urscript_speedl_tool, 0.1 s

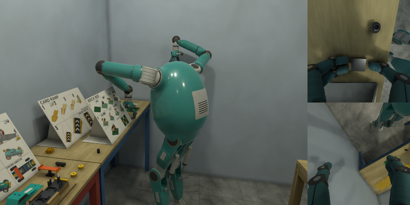R 196 188 2002, -1 100 -1, -65 -1 -76, 126, tips 0 -75 146, 12 74 147, -12 74 147. L -193 568 1638, -1 100 0, 97 1 -24, 41, tips 0 30 130, 12 -29 130, -12 -29 131. Base. Camera 568, 0 26 97, 100 -2 0

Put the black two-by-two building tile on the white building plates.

speedl(in_tool([0.000, 0.000, 0.000, 0.00, 0.00, 0.00]), a=5) # right
rq_move(0) # right
set_thumb([0.000, 0.000, 0.000]) # right
set_index([0.000, 0.000, 0.000]) # right
set_middle([0.000, 0.000, 0.000]) # right
speedl(in_tool([0.000, 0.000, 0.000, 0.00, 0.00, 0.00]), a=5) # left
rq_move(183) # left
set_thumb([0.000, -0.049, -0.001]) # left
set_index([0.000, 0.051, 0.001]) # left
set_middle([0.000, 0.055, 0.001]) # left
set_base([0.000, 0.000, 0.00])
